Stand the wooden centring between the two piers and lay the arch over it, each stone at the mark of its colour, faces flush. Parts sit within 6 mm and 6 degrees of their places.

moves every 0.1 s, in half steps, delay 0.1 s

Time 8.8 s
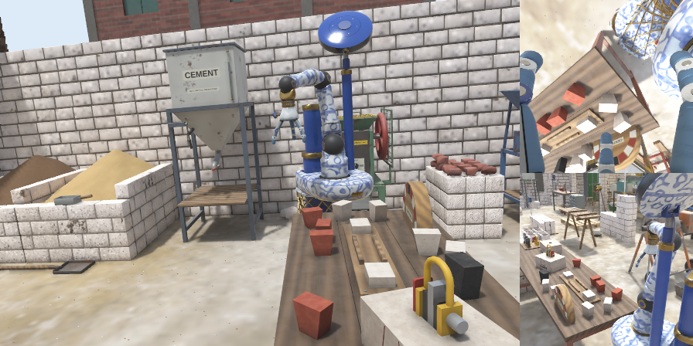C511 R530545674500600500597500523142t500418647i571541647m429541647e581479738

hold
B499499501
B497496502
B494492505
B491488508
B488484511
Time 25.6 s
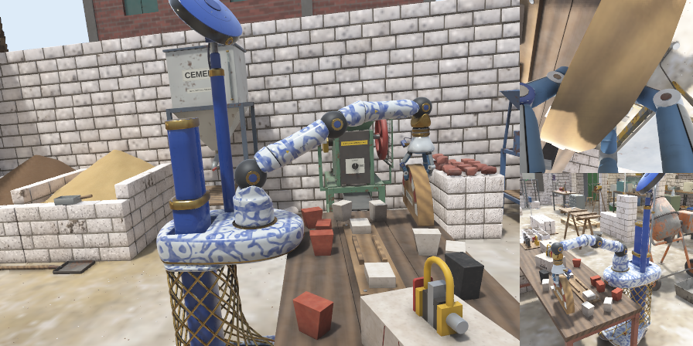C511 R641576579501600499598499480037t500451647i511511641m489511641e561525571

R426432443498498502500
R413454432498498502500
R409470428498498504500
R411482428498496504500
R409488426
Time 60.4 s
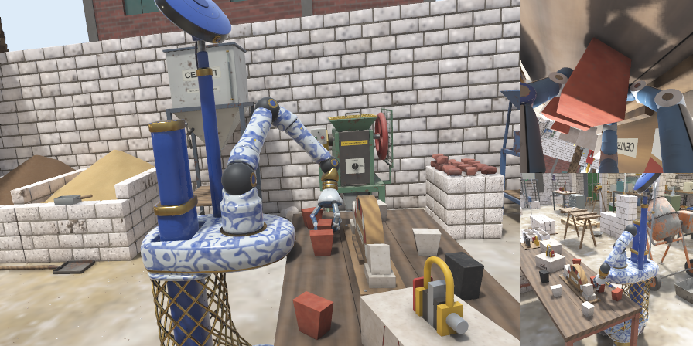C511 R554619569487585449597499474040t500453647i513513642m487513642e505507604

hold
R500476500
R500452500e479476488
R498430498
R498414500
R500400498504500500500
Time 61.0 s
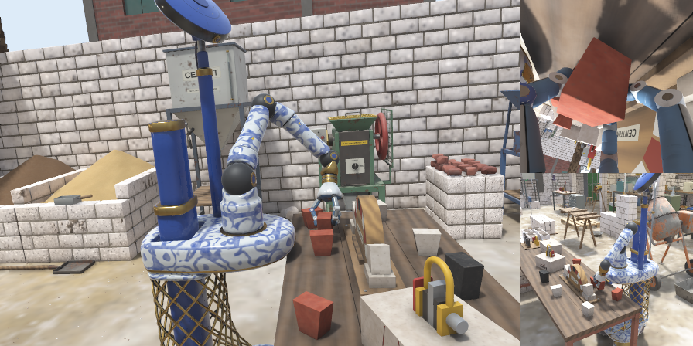C511 R554611569487585449597499474040t500453647i513513642m487513642e501503601

R502392496508498499500
R503388490516498499500
R505390484520498496500
R506390475524498496500
R507394467526498496500
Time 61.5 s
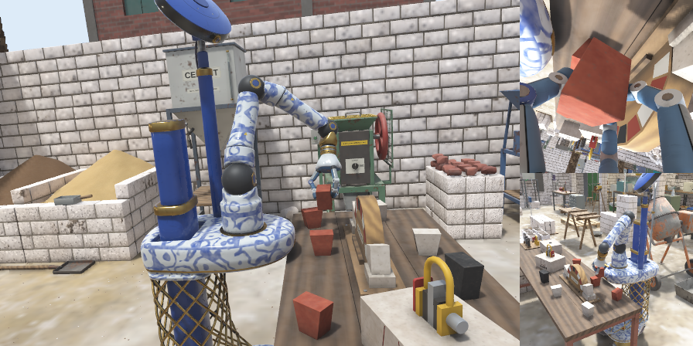C511 R554583567490591459597499475040t500453647i513513642m487513642e491486581

R512402451526498496500
R516412434526498496500
R519430420526498496500
R522444408528496495500e486498391
R525462399528496495500e490504419
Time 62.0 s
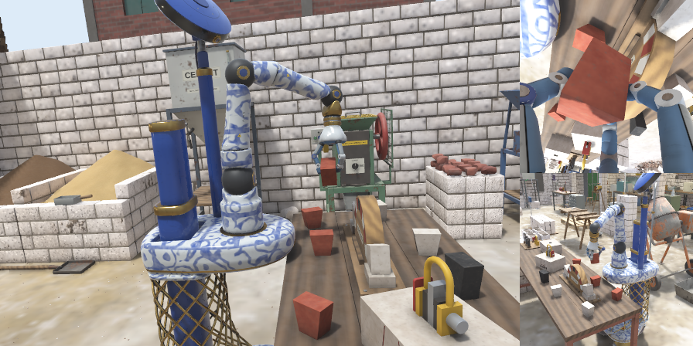C511 R558560553496598482597500477040t500453647i513513642m487513642e484477546

R526476395526498496500e497506448
R528484395526498496500e506508457
R528490395526496496500e513516426
R528498393526496496500e518530392
R526508391526496496500e521542380
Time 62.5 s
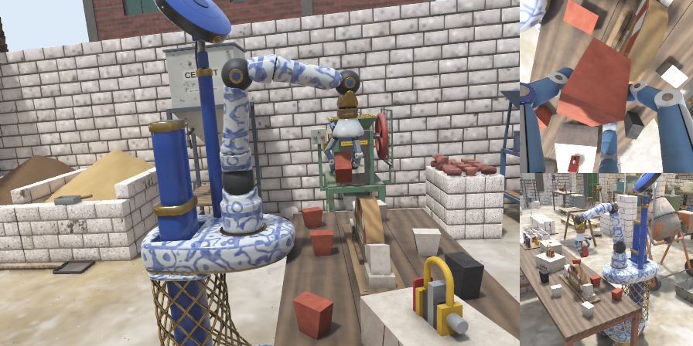C511 R565554527500600507598501481039t500453647i513513642m487513642e484479526

R526518393526498496500e523552381
R527528397526498496500e526560389
R525544403528498497500e526570395
R522560412528496497500e527578405
R519574428524496496500
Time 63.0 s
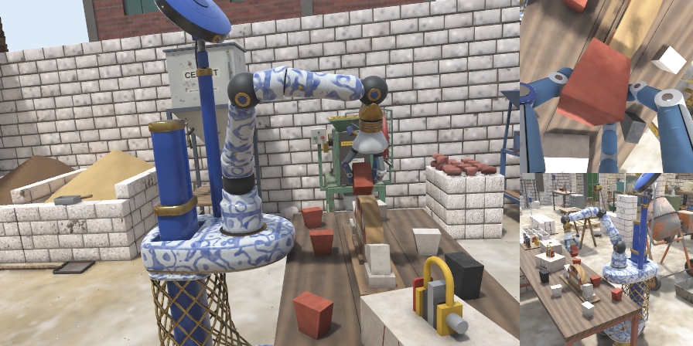C511 R571560500502595531599503484039t500453647i513513642m487513642e491494496

R517582442520498496500
R512582457516498499500
R510572473510500499500
R507558489
R504542502
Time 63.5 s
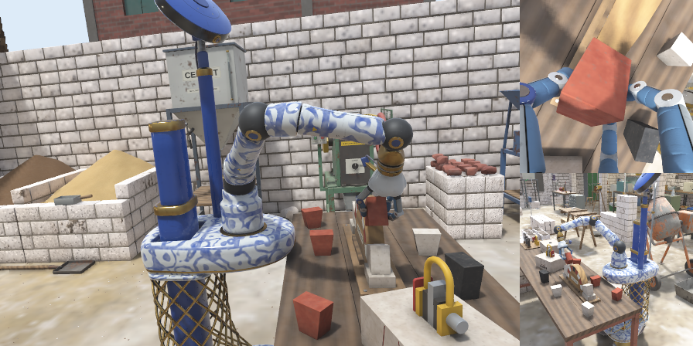C511 R575582486503588548599503487039t500453647i513513642m487513642e497513479

R500522504500500500500
hold
hold
hold
R500504502498498500500
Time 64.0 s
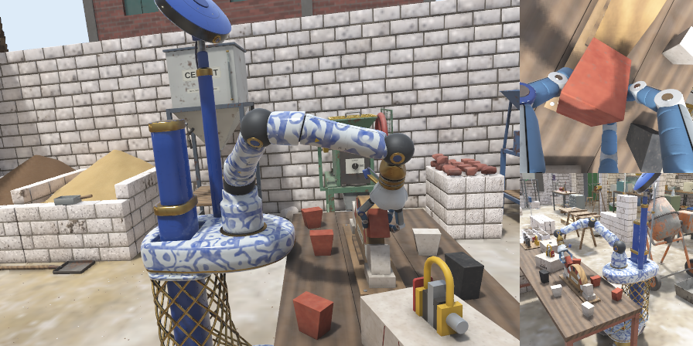C511 R576588486503588548599503487039t500453647i513513642m487513642e497515477

R500512504
R501516506498498502500
R501516506498498502500
R501516506
R500512504
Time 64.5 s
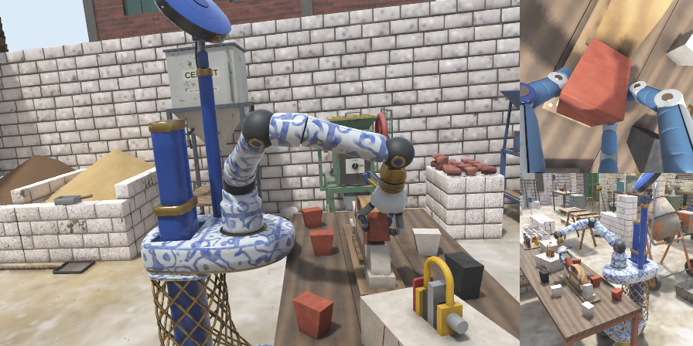C511 R576591487502589546599504489039t500453647i513513642m487513642e498516477

R500506502
hold
hold
hold
Rt500479499i510506499m490506499
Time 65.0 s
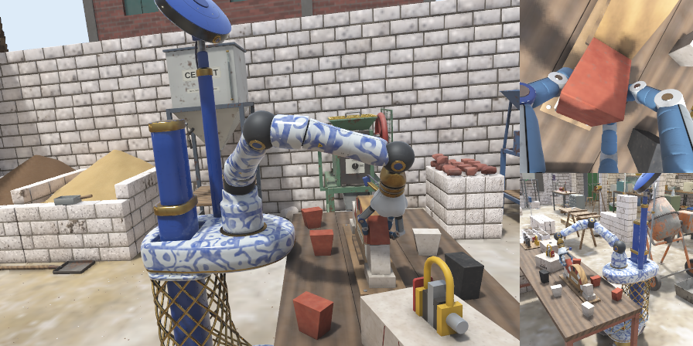C511 R576593488502589546599504489039t500453647i513513642m487513642e499517476

Rt500469496i509505498m491505498
Rt500469494i509505497m492506497
R500500500t500484496i513507500m487507500
R500502500t500506501i518508504m482508504
Rt500513504i513504505m487503505
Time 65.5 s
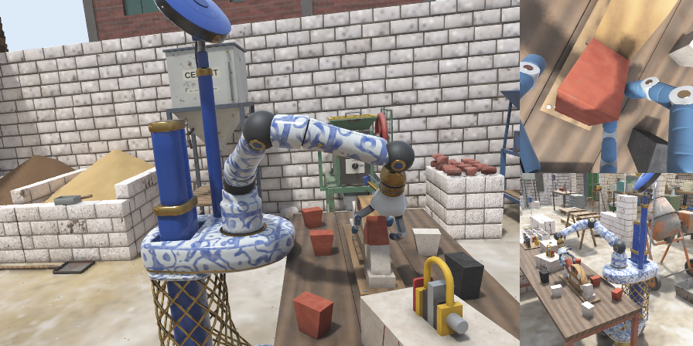C511 R576593488502589546599504489077t500423643i525519640m475519640e499517476

Rt500513503i508501504m493501504
Ri504499503m497499504
hold
hold
R501476486
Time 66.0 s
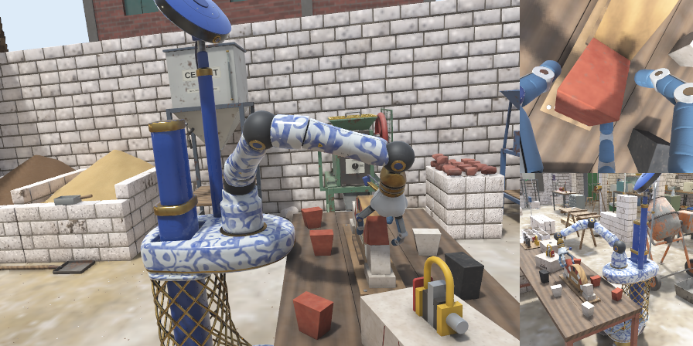C511 R576593488502589546599504489084t500437646i538522646m463522646e499517476

R499452470t500501500
R497428464498502500500e497478514
R494416474498506500500e490466521
R485416513496512500500e473448531
R477424552496518500500e454430544
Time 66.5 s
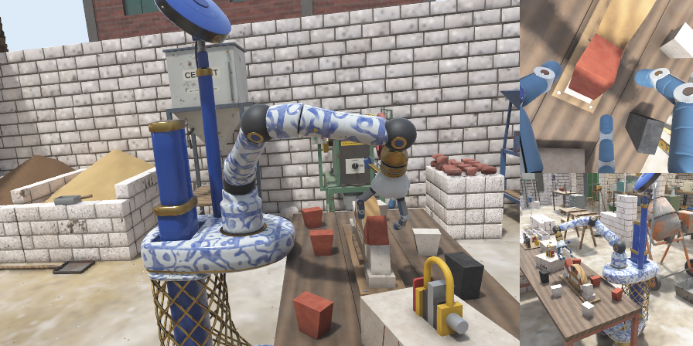C511 R575578482504589545599503486083t500438646i538522646m463522647e498513479

R472444583494522501500
R469464599494526501500
R470478605494530503500
R468484607494530503500
R470490609494530503500
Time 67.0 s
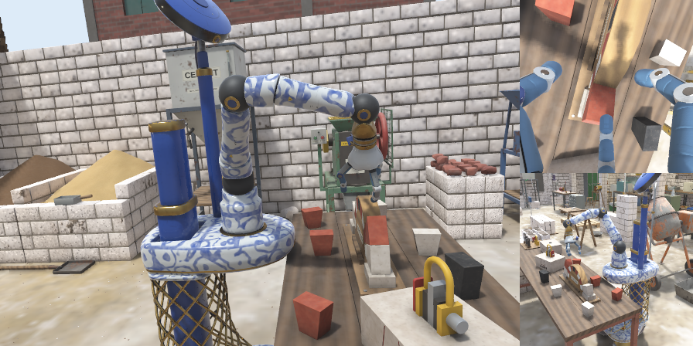C511 R568566505512592538593502463083t500438646i538522646m463522647e484493495

R470492607494530503500e465438624
R470494607494528503500e468450628
R468500609494528505500e460470592
R468502607494530505500e454490540
R470500605494530505500e455500510
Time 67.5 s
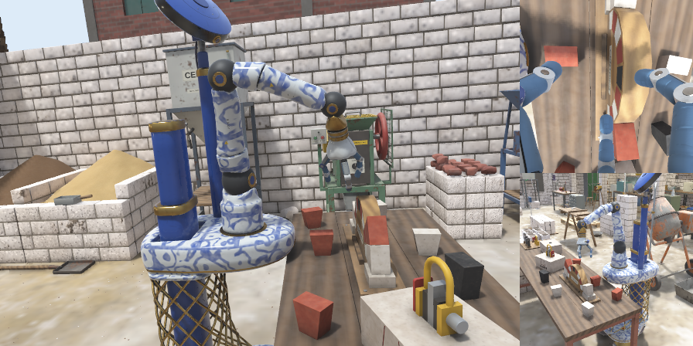C511 R561565533519595527580501440083t500438646i538522646m463522647e474479524

R470500607496528504500
R470502609496528504500
R470504607496530504500
R470506607496530504500
R470510607497528506500
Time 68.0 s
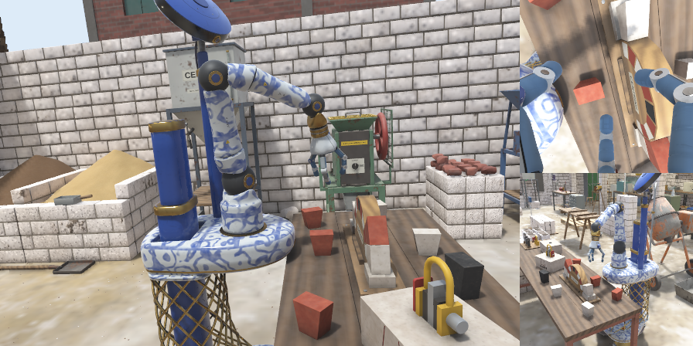C511 R553566560521597516561500420083t500438646i538522646m463522647e467479529

R472516607497528506500
R474522605497528506500
R473530603499530506500
R475542599499530506500
R476554591499528506500
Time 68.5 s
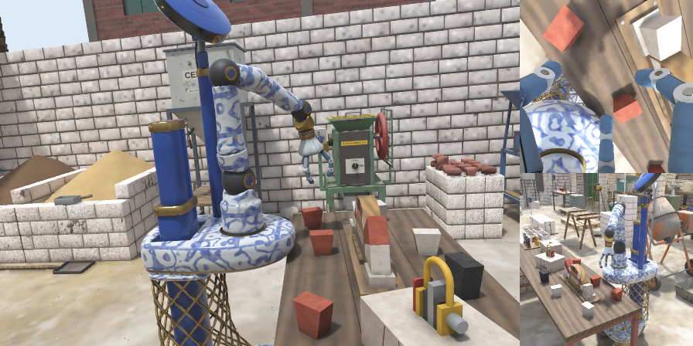C511 R546572587518598507537500407083t500438646i538522646m463522647e473477540

R479568582499524506500
R484576570501520506500
R493580551500516504500
R497576534502510502500
R502566518502504500500
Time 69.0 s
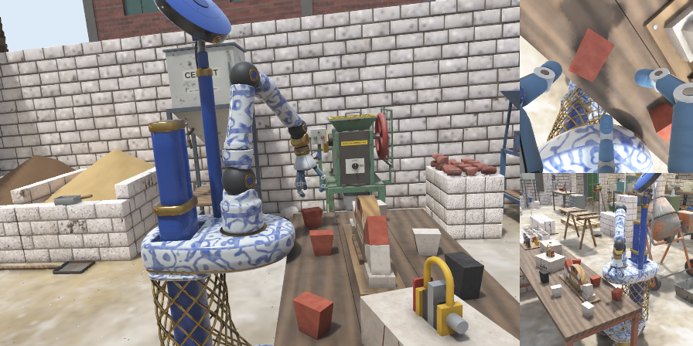C511 R542590604514599502520499402083t500438646i538522646m463522647e488478557

R503550508
R502528502
hold
R502500498
hold
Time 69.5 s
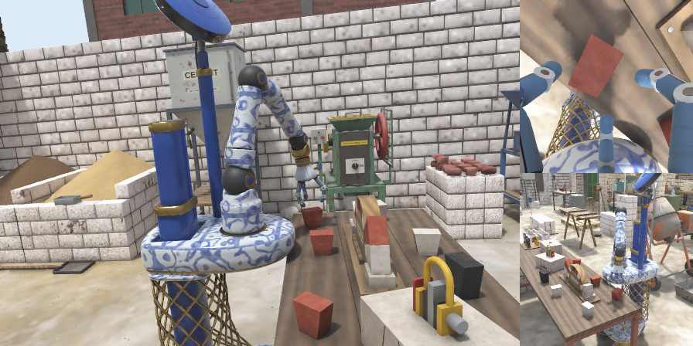C511 R542601607514599502518500402083t500438646i538522646m463522647e494481565

R502504500
R504524500e508506521
R508546499
R510560501
R510566499
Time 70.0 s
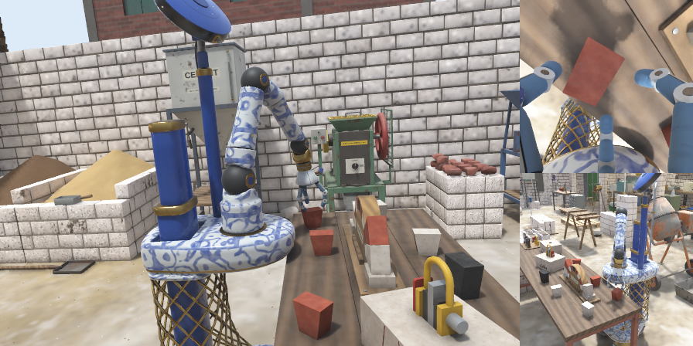C511 R544607607514599502518500402083t500438646i538522646m463522647e496482569

R506556499
R504544500
R502524500
hold
hold
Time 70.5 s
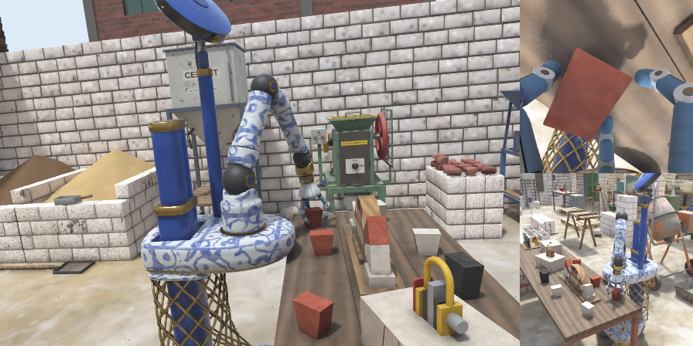C511 R545619607514599502518500402083t500438646i538522646m463522647e503488577

hold
Rt500520500i488493501m513493501
Ri489494503
Ri480489494m520488494
Rt500518499i480489493m520488493
R500500498t500522497i481488491m519488491
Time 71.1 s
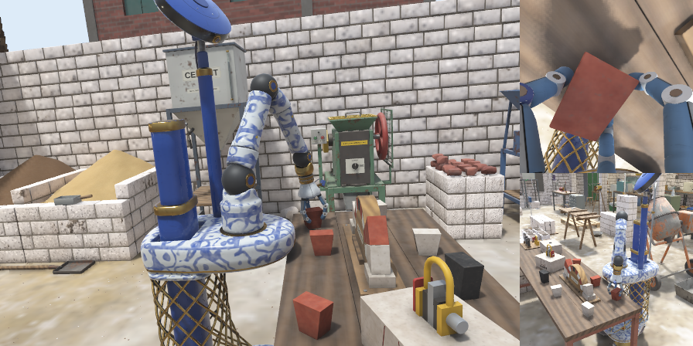C511 R545619607514599502518500402055t500452647i526516647m475515647e503488577

Rt500527496i483487490m517487490
Rt500530493i486483489m514483489
Rt500532491i489482490m511482490
Rt500535489i492483492m509483492
Ri493483493m508483493
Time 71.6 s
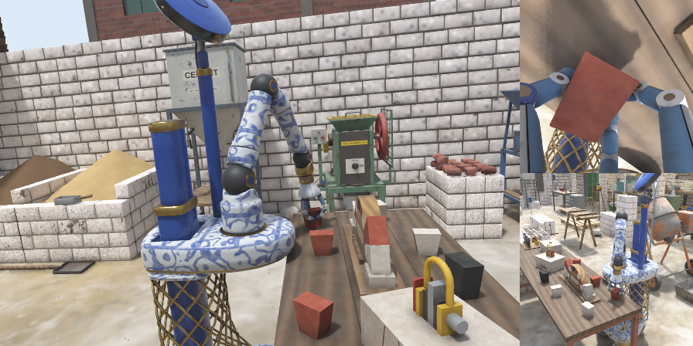C511 R545619607514599502518500402041t500455648i514515642m487515643e503488577

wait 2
R500478500
R500454500500498500500
R504432498501490506500
R508420495497484514500
R514424495494478521500
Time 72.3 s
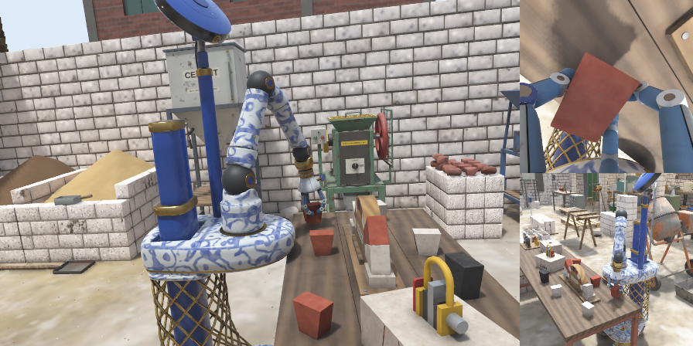C511 R545611607513599503521500402041t500455647i514515642m487515643e500484572

R514436495494472523500
R517444492492470523500
R519446490490470523500
R521450490490472523500
R525450488488472523500
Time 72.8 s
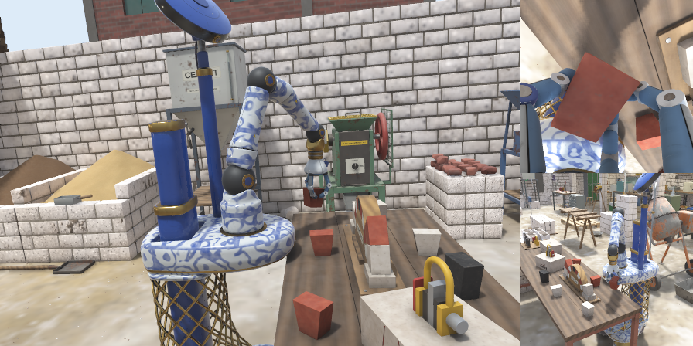C511 R548594605494600496543499410041t500455647i514515642m487515643e502483566

R530454481488470521500
R532460479486470521500
R538468478484472520500
R542476476484472518500
R544482474484470518500
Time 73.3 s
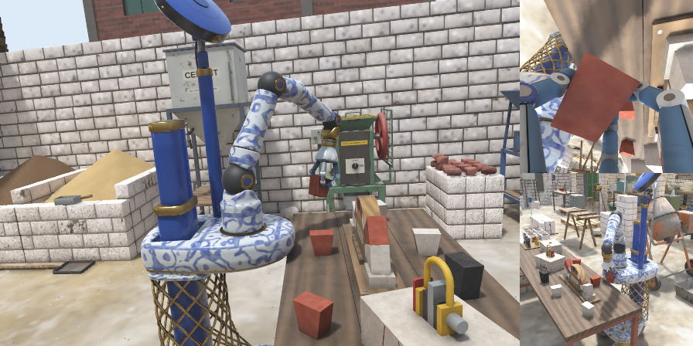C511 R556583599477595480566500425041t500455647i514515642m487515643e511488569

R544488472482470518500
R544494474479472516500
R546498474479472514500
R544500472479470512500
R544500472479470512500
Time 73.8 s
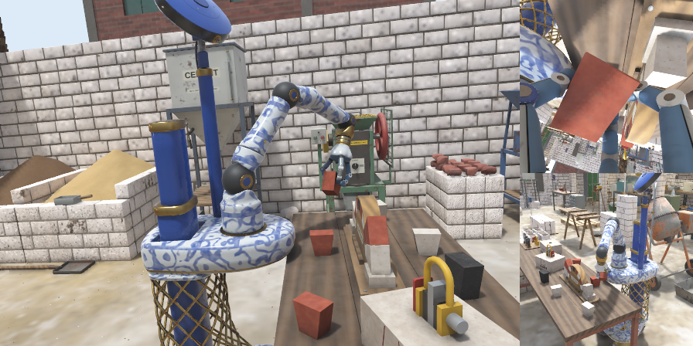C511 R567581592471586458583500444041t500455647i514515642m487515643e522497575

R544500472479470512500
R546500472477472510500
R546500472477470508500
R544502472476470506500
R543510466478472504500
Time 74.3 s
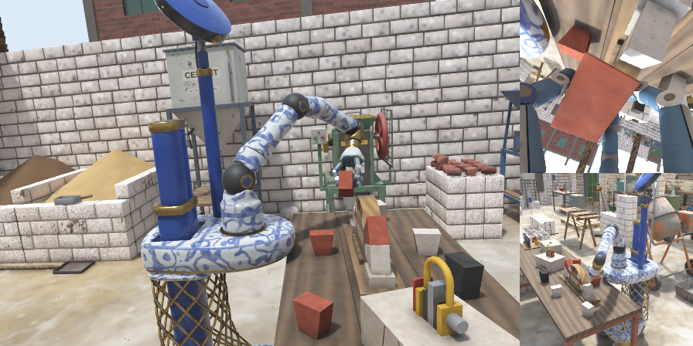C511 R579581583478573435595501468041t500455647i514515642m487515643e530507581

R539520464480476504500
R525532472486484503500
R510534481
R501522490
hold
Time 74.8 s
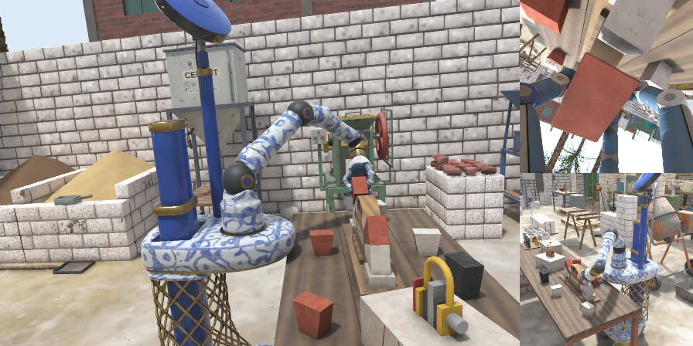C511 R588587576487562422599501485041t500455647i514515642m487515643e533513584

hold
R500498500
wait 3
R500498498
hold
hold
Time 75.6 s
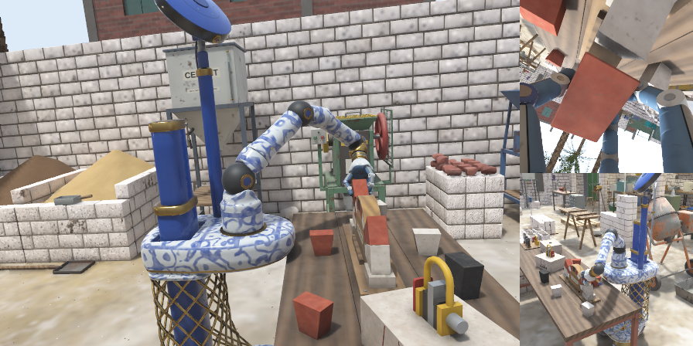C511 R588588575488562423599501485041t500455647i514515642m487515643e534513584

hold
R500504498498500502500
R499512494496502502500
R501516492
R499518494498502500500
R499516494500502500500
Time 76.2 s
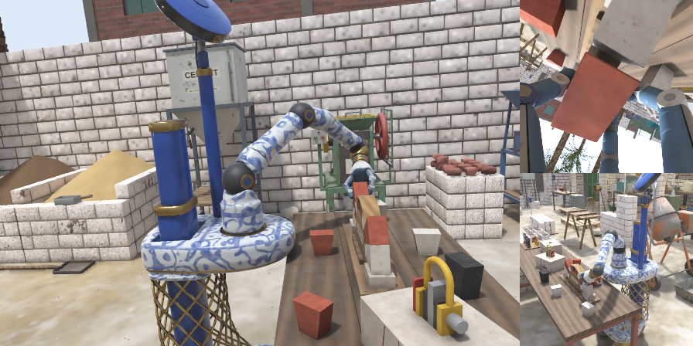C511 R588591573486561422599501484041t500455647i514515642m487515643e535515584

R500512496
R500506496
hold
hold
Rt500487500i504499499m496499499
